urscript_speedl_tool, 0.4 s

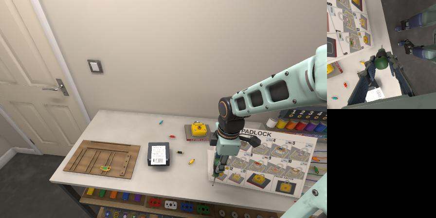R 217 534 313, 8 100 -1, -11 -1 -99, 31. Base. Camera 773, 0 63 77, 100 0 0

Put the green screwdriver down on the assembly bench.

speedl(in_tool([-0.123, 0.000, 0.061, -0.01, 0.65, 0.01]), a=5)
rq_move(255)
set_base([0.000, 0.000, 0.000])
